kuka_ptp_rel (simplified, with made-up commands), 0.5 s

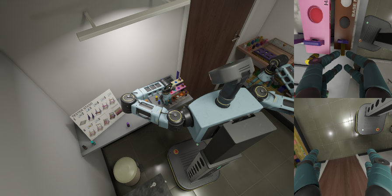R joints 107 133 -83 139 -83 112 97, 193 -452 215, 0 0 -100, 2 100 0, 112, tips 19 -66 131, 19 66 131, -19 66 131, -19 -66 131. L joints 91 53 -106 124 -98 76 -90, 377 159 70, 1 -2 -100, -95 -30 0, 12, tips 18 14 131, 19 -15 131, -19 -10 130, -19 10 129. Torso joints 662. Base. Camera -241 421 1061, 58 -11 -81, -29 -95 -8

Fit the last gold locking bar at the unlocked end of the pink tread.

R: PTP_REL {A1 0.03, A2 0.10, A3 0.08, A4 0.10, A5 0.05, A6 0.05, A7 0.00}
L: PTP_REL {A1 0.13, A2 3.09, A3 -0.42, A4 1.55, A5 -0.48, A6 -0.03, A7 -1.49}
L: GRIP(15.3)
L: SET_thumb({thumb_x 0.0, thumb_y 1.2, thumb_z 0.0})
L: SET_middle({middle_x 0.0, middle_y -5.1, middle_z 1.0})
L: SET_ring({ring_x 0.0, ring_y 5.0, ring_z 2.1})
